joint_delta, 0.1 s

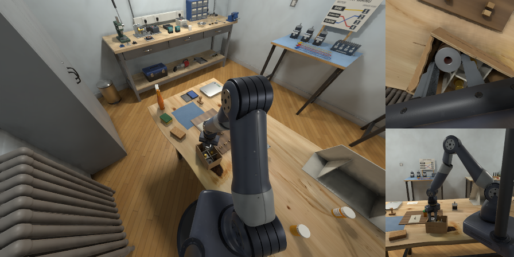R joints -29 49 99 -5 28 34, 439 198 85, 9 0 -100, -2 -100 0, 39. Torso joints 572. Base. Camera 13 175 810, 58 17 -79, 28 -96 0

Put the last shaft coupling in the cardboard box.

R502496501507502492515 B500500500
